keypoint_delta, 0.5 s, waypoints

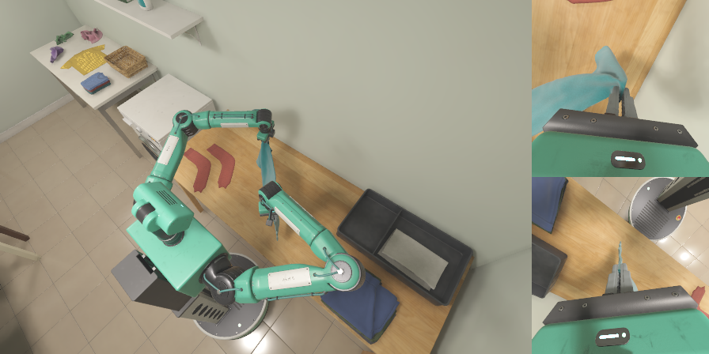R -50 1035 435, 1 100 -8, -100 0 -7, 3. L -81 1035 892, -1 97 24, 44 -21 87, 6. Base. Camera 1415, -7 84 53, 100 8 0

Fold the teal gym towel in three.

R500500500495500499504500500 L500500500502498504498500496 B500500500
